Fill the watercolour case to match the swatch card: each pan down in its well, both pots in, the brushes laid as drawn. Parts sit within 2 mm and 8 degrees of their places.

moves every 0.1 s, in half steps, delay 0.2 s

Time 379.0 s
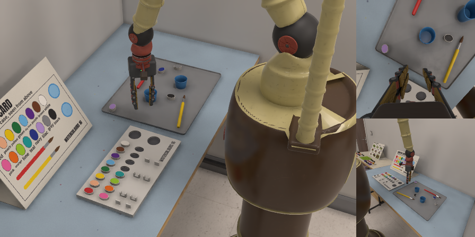C540 R477795635499600499597501523042e515631608

R530498629502464500500
R528498630504464501500
R528498630504464499500
R528498629504466499500
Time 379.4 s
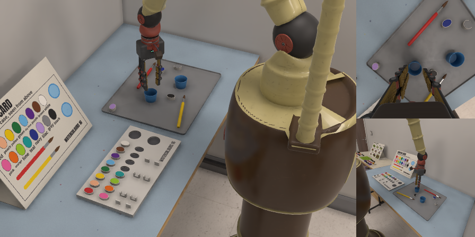C540 R483795664499600499588501548042e522636623

R527502626502468500500
R526514618502476500500
R524526601504486501500
R515532564504494499500
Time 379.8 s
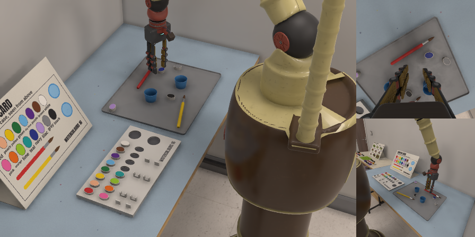C540 R489797691500600499574501567042e528646637

R506528530
R501516504
R500502498502500500500
hold
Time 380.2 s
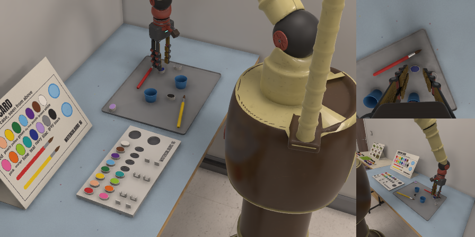C540 R491804701500600499572500569042e529654642

hold
hold
hold
R499496496
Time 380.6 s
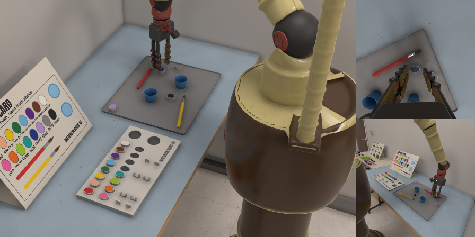C540 R491804701500600500572500569042e529655642

R499494494
hold
hold
hold
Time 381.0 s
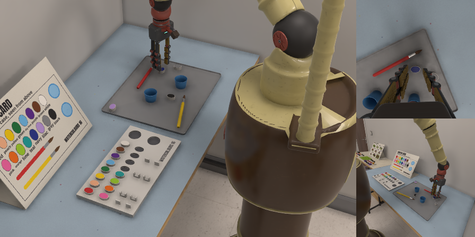C540 R490804700500600500572500569042e529654641

R502510498500498500500
R502522498500498500484
R503524496500498500500
R500514498
R500504498
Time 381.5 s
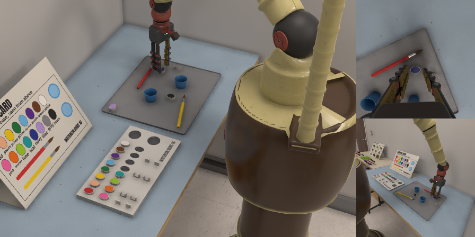C540 R491807700500600499572500570042e528658642

hold
hold
hold
hold
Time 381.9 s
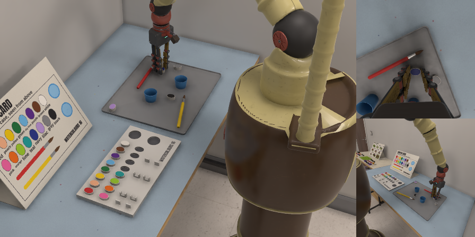C540 R491809700500600500571500570030e528659642

R500482498
R501464494
R499444477
R493436454500504500500
R486446419500510500500
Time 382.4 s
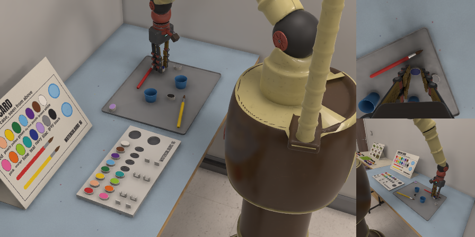C540 R490804700500600500571500570030e529652640

R480462390498518500500
R477480375498528500500
R475490374498534500500
R475498374498536500500
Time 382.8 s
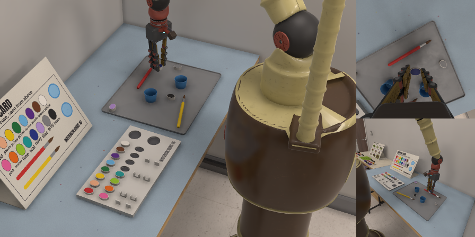C540 R487795681500600501578500562030e525639629

R475498374498536500500
R478498373498536502500
R478496371498536502500
R478496371498536502500
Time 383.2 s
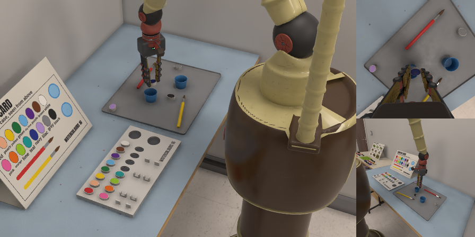C540 R481794654500600501592499539030e519632615

R476498372498536500500
R476498372498536500500
R476498372498536502500
R476498372498536502500
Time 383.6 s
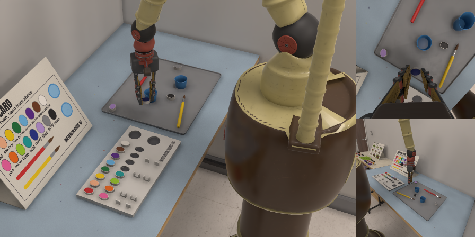C540 R476794626500600501599500513030e512628600

R476498372498536502500
R475498374498536502500
R476498372498536500500
R475502374498534500500
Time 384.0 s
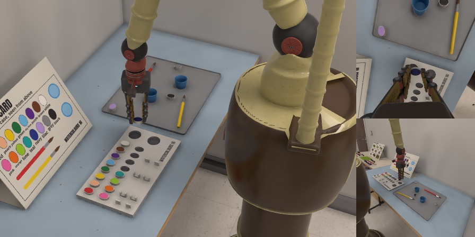C540 R470794599500600501599500486030e506627582

R475506376498530502500
R479520387496522501500
R481530404496514501500
R488534440498508502500
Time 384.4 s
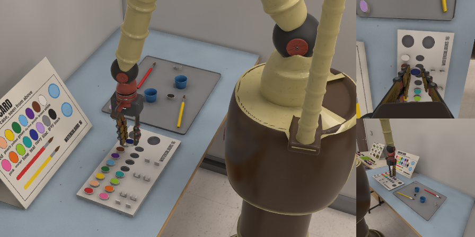C540 R465796572500600502593500463030e501629564

R493530474
R499516496498500502500
hold
R500496502
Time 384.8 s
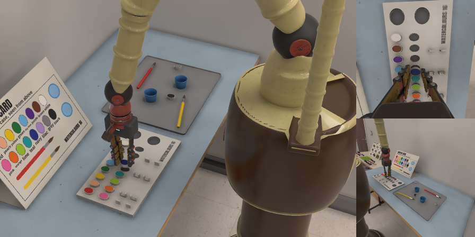C540 R462803560500600501591500458030e498634559

hold
hold
hold
hold
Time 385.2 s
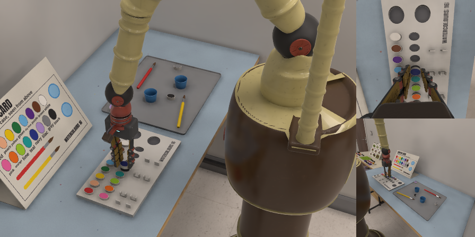C540 R462803561500600500591500459030e498634559

R503496505
hold
hold
hold
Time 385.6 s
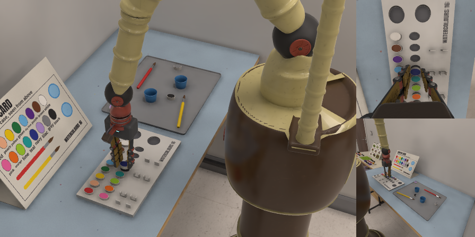C540 R462803561500600500591500459030e498634559

R502506500
R502514502
R504516503
R504512503
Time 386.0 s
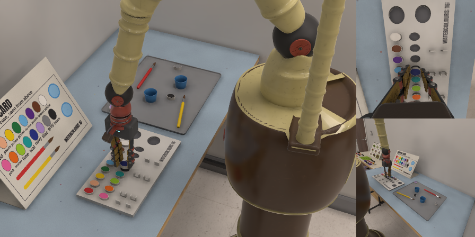C540 R462805561500600500591500459030e497636559

R504510501
R502506500
R502502500
hold
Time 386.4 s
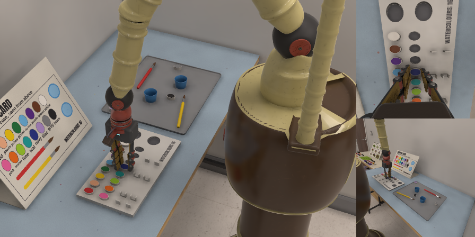C540 R462808561500600500591500459030e496638560

hold
R502498500
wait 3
R502496500
hold
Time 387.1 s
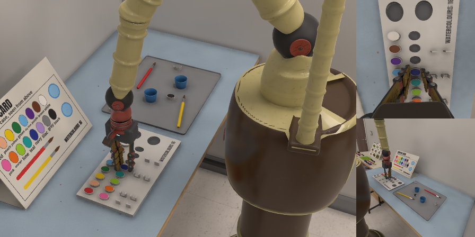C540 R462808561500600500591500459030e496638559

hold
hold
R502496500500500500512
hold
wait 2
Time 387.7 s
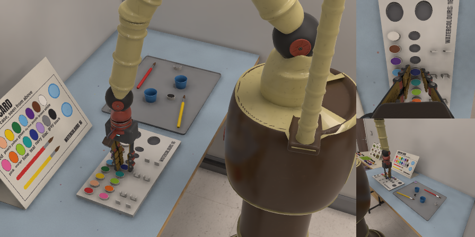C540 R462808561500600501591500459030e496638559

hold
hold
hold
hold
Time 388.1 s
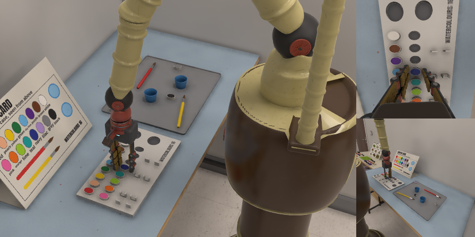C540 R462808561500600500591500459042e496638559

R504494503
R504484503
R501472506
R498456520
R496450540500506500500
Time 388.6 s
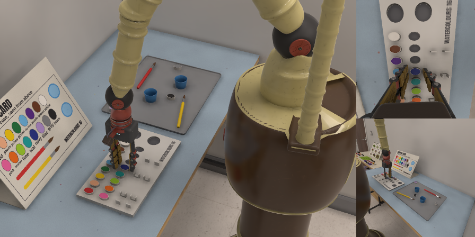C540 R462805561500600500591500459042e497636560

R488456569500522500500
R483470590498538500500
R479484600498550500500
R481492602500556500500
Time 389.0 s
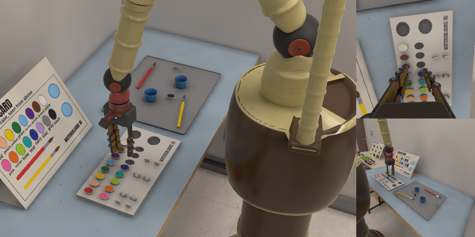C540 R459796575500600500584500445042e500630569

R481494600502558500500
R482494598502558500500
R481496600502558500500
R479496602502558500500
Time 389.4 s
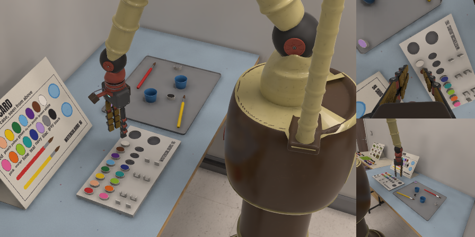C540 R455795596500600499553499415042e501632582

R481498600502558500500
R479498600502558500500
R482502598500558500500
R480508596502554500500
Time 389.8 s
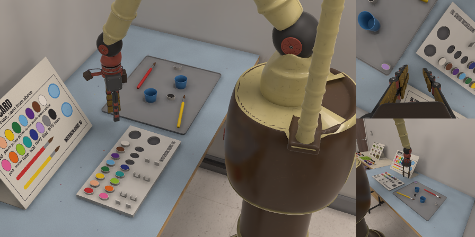C540 R450796618500600499512499401042e501636595

R483520590502542500500
R484526576502528500500
R490528547
R496524520
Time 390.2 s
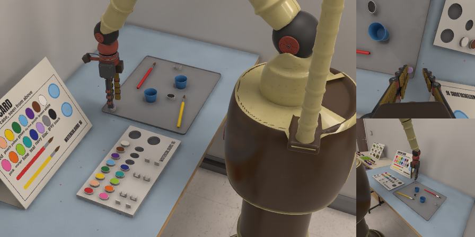C540 R446800638500600499479499402042e501646606

R501512504
hold
R503496496
hold
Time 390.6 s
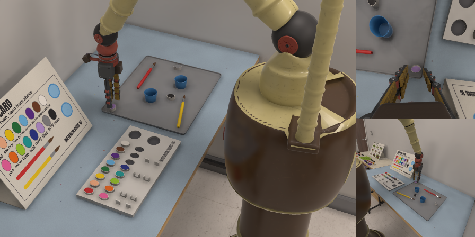C540 R445804641500600500479500402042e500649608

hold
R500496498500502500500
R501496496
hold
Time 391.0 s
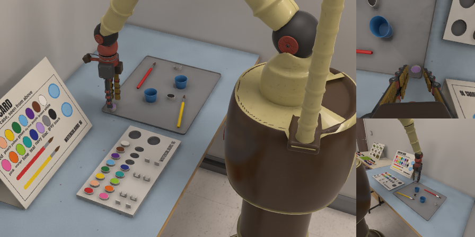C540 R445804641500600500478500402042e500649608

hold
R503498496
R503508496500498500500
R501520496500496500484
R500522498
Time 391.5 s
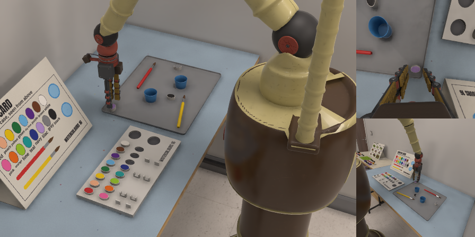C540 R445804641500600500478500402042e500650608

R500516498
hold
hold
R502496498
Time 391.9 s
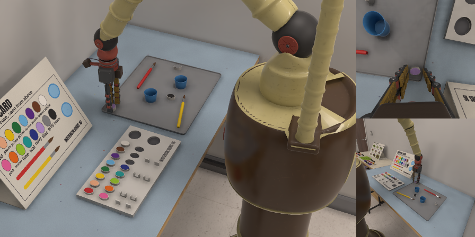C540 R445809640500600500480500402039e499653608

hold
hold
hold
R502484498
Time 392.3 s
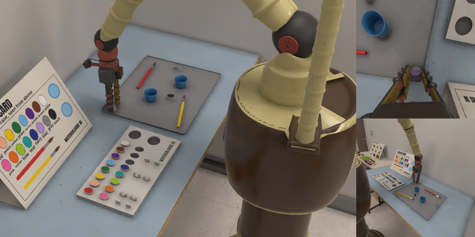C540 R445809640500600500480500402030e499653608

R503468496
R506448483
R511440466500494500500
R519448441500478500500
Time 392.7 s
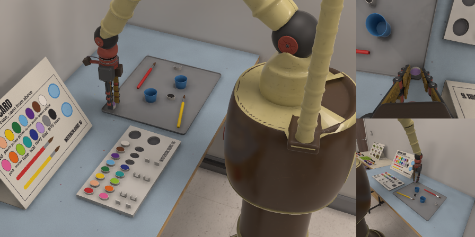C540 R446803639500600500480500402030e500648607

R525462421500464500500
R527476410500452498500
R527486408500446498500
R527494408498444498500
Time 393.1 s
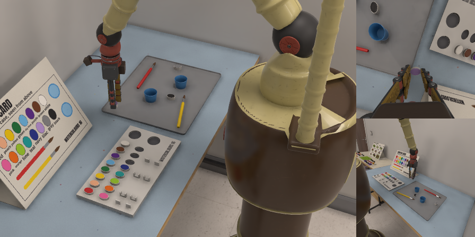C540 R450795624499600501504501400030e502636598

R527496408498442500500
R529498408498442500500
R529498408498444500500
R529498408498444500500
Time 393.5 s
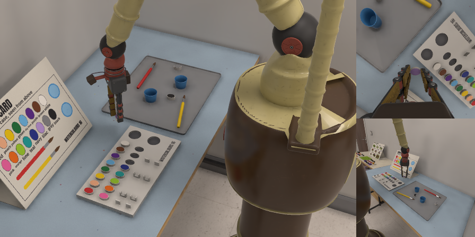C540 R456794604500600501546501411030e502631586

R527500410500444500500
R529504410500444500500
R528508414498446500500
R525520419498458500500
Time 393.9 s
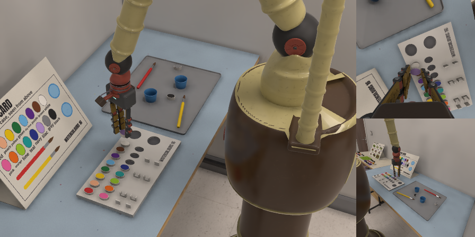C540 R462795584500600501579501438030e502628574

R523530429498472500500
R516532454498486500500
R508528481
R505516497
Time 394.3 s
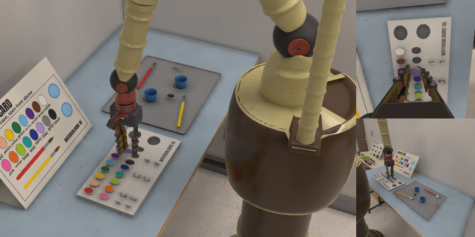C540 R466801569500600501591500458030e500632565

hold
hold
hold
hold
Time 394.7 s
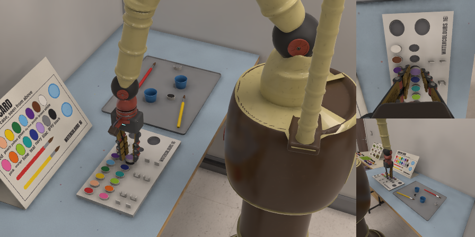C540 R466803568500600500591500458030e499634565

hold
R501496504
hold
hold
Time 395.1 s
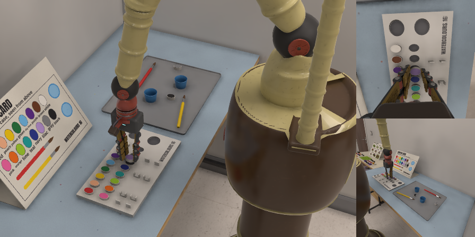C540 R466803568500600500591500458030e499634565

hold
hold
R502506502
R500514502
R502516502
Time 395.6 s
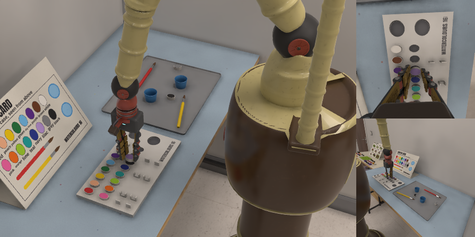C540 R466803569500600500591500458030e499634565

R502512502
R502508500
R504508501
hold
